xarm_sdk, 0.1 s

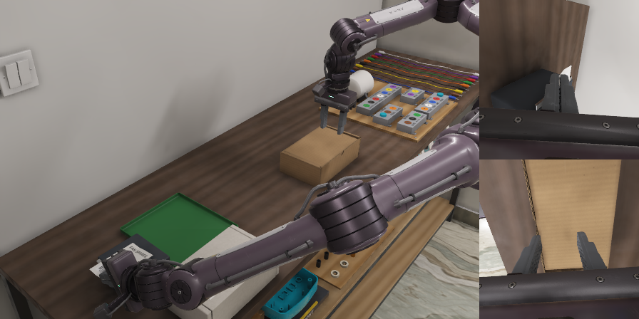R 550 -132 143, 1 0 -100, 100 -4 1, 47. L 645 634 85, 87 -7 -49, 49 -3 87, 1. Base. Camera -23 1028 823, 53 -66 -53, -79 -62 -1
right.set_servo_cartesian([550.4, -132.3, 143.3, 179.4, -0.1, 87.5])
right.set_gripper_position(362)
left.set_servo_cartesian([645.4, 633.7, 85.4, 119.7, 0.5, 85.9])
left.set_gripper_position(4)
base.move(0.0, 0.0, 0.0)

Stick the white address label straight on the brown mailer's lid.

right.set_servo_cartesian([549.4, -132.0, 144.3, 179.3, -0.1, 87.5])
left.set_servo_cartesian([643.0, 640.2, 107.5, 120.1, 0.4, 85.9])
left.set_gripper_position(1)
base.move(-0.1, 0.0, 0.1)
